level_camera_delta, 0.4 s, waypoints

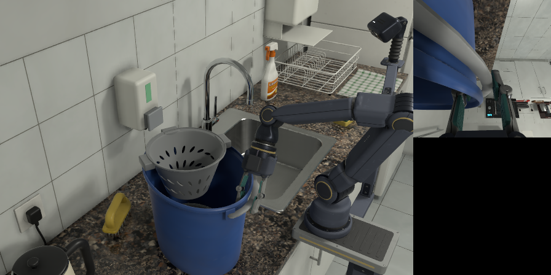R 96 731 863, -27 86 -44, 87 3 -49, 31. Camera 1877, 0 53 85, 100 1 0

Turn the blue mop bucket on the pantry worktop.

R537501549501466497470
